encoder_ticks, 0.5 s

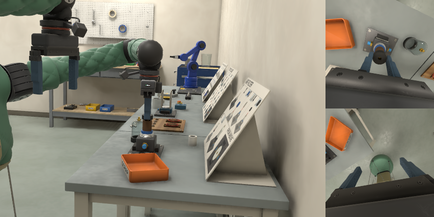R joints 120 49 -90 126 -61 97 -95, 541 -144 1061, 0 0 -100, -10 -100 0, 110. L joints 117 58 -105 123 106 -89 -98, 623 252 934, 0 0 -100, -32 95 0, 37. Torso joints 455. Camera 1039 -846 1166, -31 93 -17, 95 32 5
3411,2601,1029,3479,1353,3147,963,110,3379,2706,858,3447,3254,1031,930,37,455

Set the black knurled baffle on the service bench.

3412,2601,1030,3478,1354,3148,963,110,3432,2698,797,3447,3273,1059,1640,27,454
